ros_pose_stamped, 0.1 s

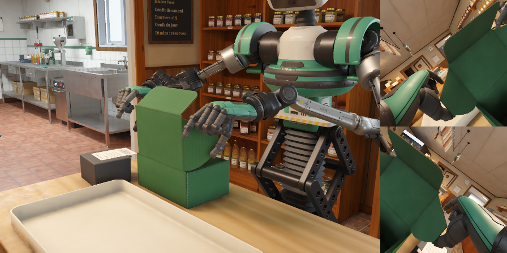R 635 -159 181, 57 19 -80, 75 26 60, 48, tips 16 3 124, 15 89 126, 6 44 74, -10 40 66, -22 39 59. L 634 150 180, 58 -18 -79, -75 25 -61, 48, tips 15 -3 125, 15 -89 126, 6 -43 74, -10 -40 66, -21 -39 59. Base. Camera 1178 751 403, -63 -74 -22, -76 65 0
right_pose: {position: {x: 0.6352, y: -0.1586, z: 0.1814}, orientation: {x: 0.550, y: 0.772, z: 0.257, w: 0.188}}
right_gripper: {position: 0.0484}
right_thumb: {thumb_x: 0.0157, thumb_y: 0.0031, thumb_z: 0.1241}
right_index: {index_x: 0.0154, index_y: 0.0893, index_z: 0.1258}
right_middle: {middle_x: 0.0065, middle_y: 0.0438, middle_z: 0.0745}
right_ring: {ring_x: -0.0100, ring_y: 0.0403, ring_z: 0.0662}
right_little: {little_x: -0.0215, little_y: 0.0395, little_z: 0.0592}
left_pose: {position: {x: 0.6343, y: 0.1503, z: 0.1801}, orientation: {x: -0.555, y: 0.767, z: -0.257, w: 0.193}}
left_gripper: {position: 0.0479}
left_thumb: {thumb_x: 0.0155, thumb_y: -0.0033, thumb_z: 0.1245}
left_index: {index_x: 0.0147, index_y: -0.0890, index_z: 0.1256}
left_middle: {middle_x: 0.0061, middle_y: -0.0433, middle_z: 0.0740}
left_ring: {ring_x: -0.0096, ring_y: -0.0400, ring_z: 0.0661}
left_little: {little_x: -0.0214, little_y: -0.0389, little_z: 0.0594}
base: {forward: 0.0000, left: 0.0000, turn_left: 0.000}

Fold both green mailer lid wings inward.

right_pose: {position: {x: 0.6193, y: -0.1423, z: 0.1827}, orientation: {x: 0.564, y: 0.768, z: 0.259, w: 0.156}}
right_gripper: {position: 0.0447}
right_thumb: {thumb_x: 0.0213, thumb_y: 0.0063, thumb_z: 0.1246}
right_index: {index_x: 0.0154, index_y: 0.0891, index_z: 0.1258}
right_middle: {middle_x: 0.0065, middle_y: 0.0438, middle_z: 0.0746}
right_ring: {ring_x: -0.0102, ring_y: 0.0404, ring_z: 0.0666}
right_little: {little_x: -0.0213, little_y: 0.0395, little_z: 0.0593}
left_pose: {position: {x: 0.6179, y: 0.1343, z: 0.1813}, orientation: {x: -0.566, y: 0.767, z: -0.257, w: 0.159}}
left_gripper: {position: 0.0452}
left_thumb: {thumb_x: 0.0209, thumb_y: -0.0066, thumb_z: 0.1243}
left_index: {index_x: 0.0148, index_y: -0.0886, index_z: 0.1256}
left_middle: {middle_x: 0.0061, middle_y: -0.0433, middle_z: 0.0741}
left_ring: {ring_x: -0.0096, ring_y: -0.0399, ring_z: 0.0656}
left_little: {little_x: -0.0207, little_y: -0.0387, little_z: 0.0595}
base: {forward: 0.0001, left: 0.0002, turn_left: 0.000}
